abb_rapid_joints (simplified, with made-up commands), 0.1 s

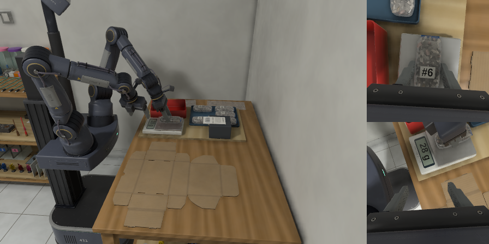R joints 0 2 17 118 5 52 -63, 359 -89 161, 12 45 -88, 97 -26 0, 80. L joints -37 30 -10 108 -42 37 58, 481 49 77, 40 1 -91, 0 -100 -1, 51. Torso joints 367. Base. Camera 659 -1197 741, -7 87 -48, 100 8 0
T_ROB_R: MoveAbsJ [-0.2,1.8,16.7,117.8,5.4,51.7,-62.6], v10, fine, tool0;
T_ROB_R: g_MoveTo 80.0;
T_ROB_L: MoveAbsJ [-37.0,30.0,-9.5,107.9,-41.7,37.4,57.6], v10, fine, tool0;
T_ROB_L: g_MoveTo 51.2;
Set_torso [367.4];
Set_base [0.0,0.0,0.0];

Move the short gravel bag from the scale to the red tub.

T_ROB_L: MoveAbsJ [-33.9,24.3,-9.0,108.3,-39.7,40.2,52.2], v300, fine, tool0;
T_ROB_L: g_MoveTo 48.1;
